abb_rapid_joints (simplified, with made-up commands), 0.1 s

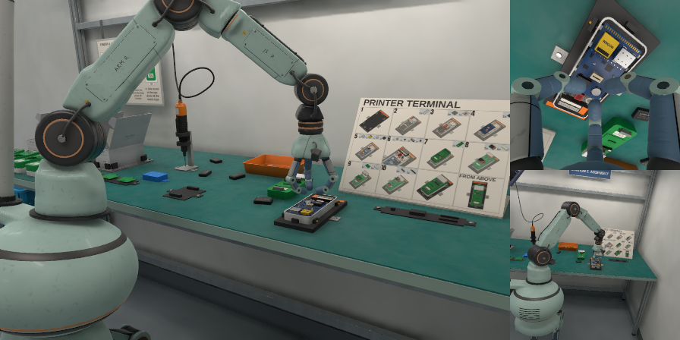R joints 51 29 95 10 50 -150, 315 -405 865, -1 0 -100, -5 100 0, 25, tips 0 -21 133, 18 10 133, -17 10 133. Torso joints 191. Base. Camera -538 -808 1172, 81 54 -25, 54 -84 -4
MoveAbsJ [50.5,29.4,94.9,10.4,49.6,-149.8], v10, fine, tool0;
g_MoveTo 24.8;
Set_thumb [0.0,-20.5,133.0];
Set_index [17.7,10.4,132.6];
Set_middle [-17.5,10.0,132.9];
Set_torso [190.7];
Set_base [0.0,0.0,0.0];

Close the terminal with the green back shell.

MoveAbsJ [48.6,29.0,95.0,10.1,49.5,-147.3], v100, fine, tool0;
g_MoveTo 62.1;
Set_thumb [0.0,-40.6,141.5];
Set_index [38.6,22.1,144.1];
Set_middle [-38.9,22.8,144.4];
Set_base [-0.1,0.0,0.0];
